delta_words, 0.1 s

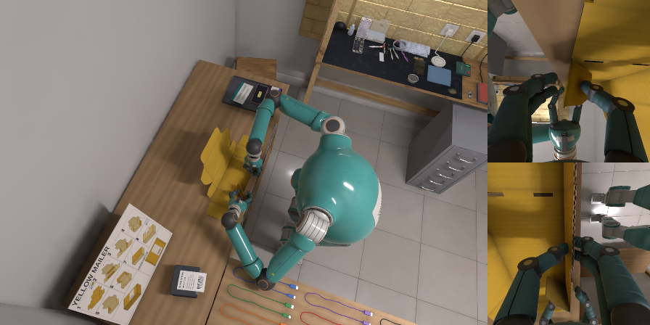R 103 1462 725, 4 100 -3, 95 -5 -32, 0, tips 0 -7 144, 12 7 145, -12 6 146. L 53 1468 607, 27 57 78, -94 0 33, 35, tips 0 27 146, 12 -25 147, -12 -25 146. Base. Camera 1510, 3 88 47, 100 -4 0

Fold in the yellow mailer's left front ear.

R left 1 down 5 away 2 tipaway 0t500527483i500477487m500476487 L left 1 away 2 tipaway 0 close 1t500500500i500500500m500500501 B500500500
